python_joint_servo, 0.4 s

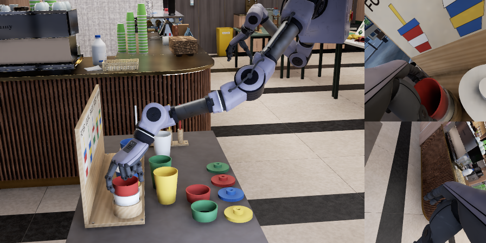R joints 15 32 132 -164 115 -171, 420 -300 335, -12 -29 -95, 99 -8 -10, 96, tips 15 -12 123, 26 105 124, 5 106 125, -16 106 122, -40 102 103. L joints 20 40 46 12 -46 46, 456 732 109, 0 0 -100, -50 -87 0, 88, tips 15 4 124, 25 -99 125, 5 -98 126, -12 -41 58, -27 -39 53. Torso joints 594. Base. Camera -201 1726 670, 40 -86 -30, -91 -42 -2
right.servo_j([0.267, 0.555, 2.303, -2.862, 2.013, -2.978])
right.gripper.move(0.096)
right.move_thumb(0.015, -0.012, 0.123)
right.move_index(0.026, 0.105, 0.124)
right.move_middle(0.005, 0.106, 0.125)
right.move_ring(-0.016, 0.106, 0.122)
right.move_little(-0.040, 0.102, 0.103)
left.servo_j([0.355, 0.697, 0.795, 0.210, -0.800, 0.802])
left.gripper.move(0.088)
left.move_thumb(0.015, 0.004, 0.124)
left.move_index(0.025, -0.099, 0.125)
left.move_middle(0.005, -0.098, 0.126)
left.move_ring(-0.012, -0.041, 0.058)
left.move_little(-0.027, -0.039, 0.053)
torso.move(0.594)
base.move(0.000, 0.000, 0.000)

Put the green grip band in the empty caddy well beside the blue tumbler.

left.servo_j([0.332, 0.714, 0.849, 0.225, -0.836, 0.812])
left.gripper.move(0.093)
left.move_thumb(0.015, 0.007, 0.124)
left.move_index(0.026, -0.101, 0.126)
left.move_middle(0.005, -0.101, 0.125)
left.move_ring(-0.011, -0.040, 0.066)
left.move_little(-0.027, -0.037, 0.059)
